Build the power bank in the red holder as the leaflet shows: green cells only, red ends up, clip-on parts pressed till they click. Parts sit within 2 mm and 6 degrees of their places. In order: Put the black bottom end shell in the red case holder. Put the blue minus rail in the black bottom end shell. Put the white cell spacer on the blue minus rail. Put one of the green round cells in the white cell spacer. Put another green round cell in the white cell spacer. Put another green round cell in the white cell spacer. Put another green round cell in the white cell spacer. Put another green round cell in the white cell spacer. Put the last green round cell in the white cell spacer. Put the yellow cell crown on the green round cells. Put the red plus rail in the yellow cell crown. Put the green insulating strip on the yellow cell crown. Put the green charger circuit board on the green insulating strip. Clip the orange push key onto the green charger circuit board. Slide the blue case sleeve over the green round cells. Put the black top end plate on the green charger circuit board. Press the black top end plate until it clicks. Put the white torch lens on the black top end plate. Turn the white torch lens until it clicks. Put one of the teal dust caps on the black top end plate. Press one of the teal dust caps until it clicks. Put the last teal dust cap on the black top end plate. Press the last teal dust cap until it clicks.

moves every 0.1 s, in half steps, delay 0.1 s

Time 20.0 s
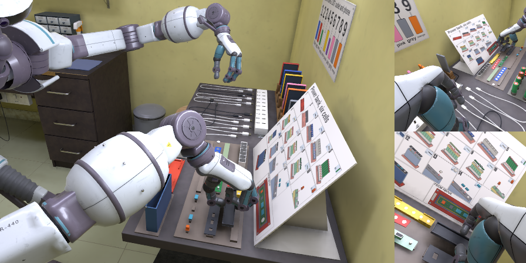C530 R522639391503600498597496477010t524536633i526578635m509555579e412609321 L527607540478595478427499568030t521467653i530417655m506417655e423590612

R434462573499500506500
R432460574499500506500
R431460572
R431460572501500504500e529480524
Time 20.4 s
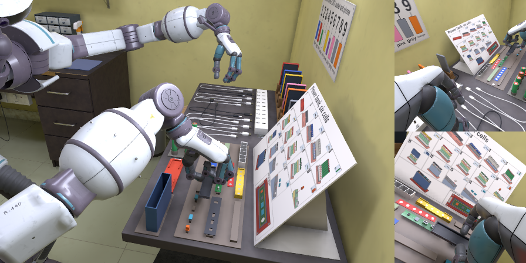C530 R508631406502600498597498476011t524536633i526578635m509556578e415606323 L528607540478595478427499568030t521467653i530417655m506417655e423590612

R432460574499500506500e534476528
R432462574499502506500e538480534
R434474573500502507500e536468531
R438496568500500507500e529442521
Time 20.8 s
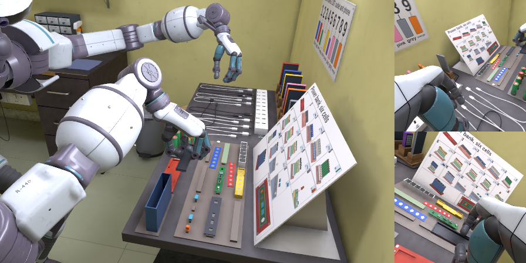C530 R494623422500600498597500475011t524536633i526578635m509556578e421603328 L527607540478595478427499568030t521467653i530417655m506417655e423589612

R452530550e516450509
R470562531e505494504
R485580513e497530502
R495582503e492542499
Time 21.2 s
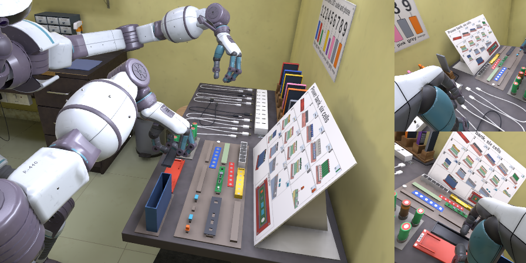C530 R485631431497600498597502476011t524536633i526578635m509556578e425596331 L527607540478595478427499568030t521467653i530417655m506417655e423590612

R500564500e491534497
R500546500e493524497
R500522500
hold
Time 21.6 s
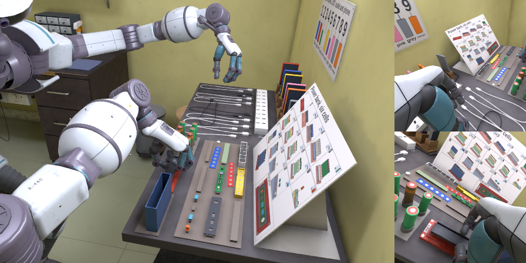C530 R485643431497600498597502476011t524536633i526578635m509556578e423603330 L527607540478595478427499568030t521467653i530417655m506417655e423590612

hold
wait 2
R500502500500500497500
R500502500502500496500
R500502500502500496500
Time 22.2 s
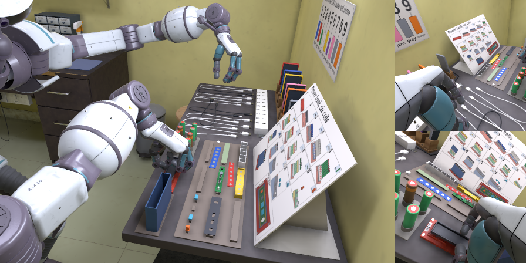C530 R485644431498600498597502476011t524536633i526578635m509556578e423604330 L527607540478595478427499568030t521467653i530417655m506417655e423590612

R500502500504500495500
R500502500503498493500
R500502500
R500502500500500497500
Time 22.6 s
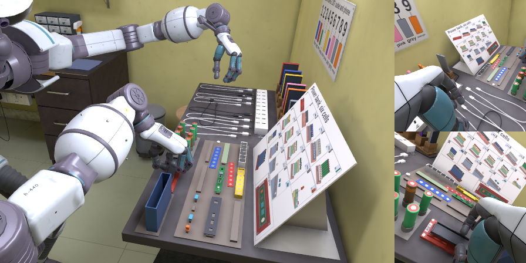C530 R485644431501600500597499476011t524536633i526578635m509556578e421605329 L527607540478595478427499568030t521467653i530417655m506417655e423590612

hold
hold
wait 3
R500504500
R500508500
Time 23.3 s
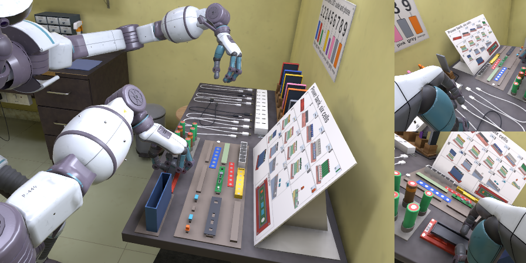C530 R485644431503600500597497476011t524536633i526578635m509556578e421605328 L527607540478595478427499568030t521467653i530417655m506417655e423590612

R500510500
R500508500
hold
hold
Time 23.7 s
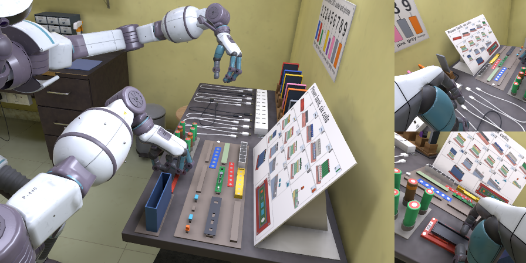C530 R485646431503600500597497476011t524536633i526578635m509556578e421606328 L527607540478595478427499568030t521467653i530417655m506417655e423590612

R500500500
R500496500
R500492500
R500490500
hold
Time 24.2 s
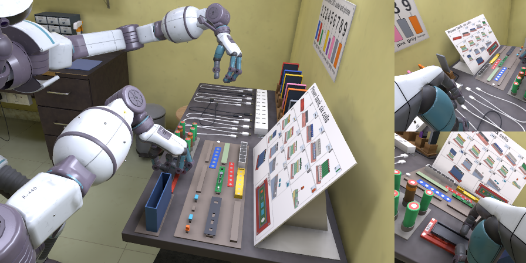C530 R485645431503600500597497476011t524536633i526578635m509556578e421606328 L527607540478595478427499568030t521467653i530417655m506417655e423590612

hold
hold
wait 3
R500500500500498500500
hold
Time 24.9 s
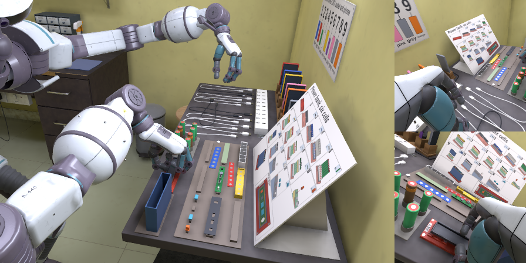C530 R485644431503600500597497476011t524536633i526578635m509556578e421605328 L527607540478595478427499568030t521467653i530417655m506417655e423590612

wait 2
R500502500
R500504500
R500508500
R500508500
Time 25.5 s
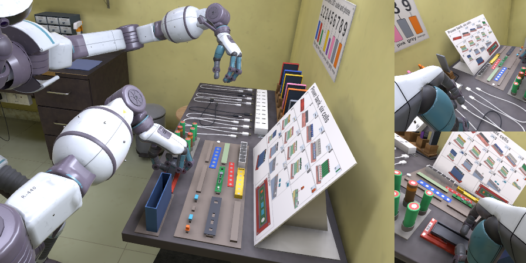C530 R485645431503600500597498477011t524536633i526578635m509556578e421606328 L527607540478595478427499568030t521467653i530417655m506417655e423590612

R500508500
hold
hold
R500496500
